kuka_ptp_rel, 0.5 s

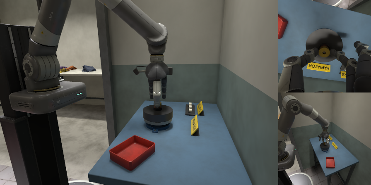R joints 3 27 29 108 -32 58 -89, 539 178 117, 0 0 -100, -30 95 0, 33, tips 0 -30 175, 30 95 176, 0 26 177, -30 96 176. Torso joints 764. Base. Camera 781 -529 361, -41 87 -26, 91 41 -4

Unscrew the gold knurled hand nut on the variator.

PTP_REL {A1 -9.30, A2 -1.56, A3 -11.65, A4 -0.05, A5 7.31, A6 -1.20, A7 52.28}
GRIP(35.0)
SET_thumb({thumb_x 0.0, thumb_y -1.5, thumb_z 0.3})
SET_index({index_x 0.0, index_y 15.7, index_z -8.3})
SET_middle({middle_x 0.0, middle_y 2.1, middle_z 0.1})
SET_ring({ring_x 0.0, ring_y 15.7, ring_z -9.3})
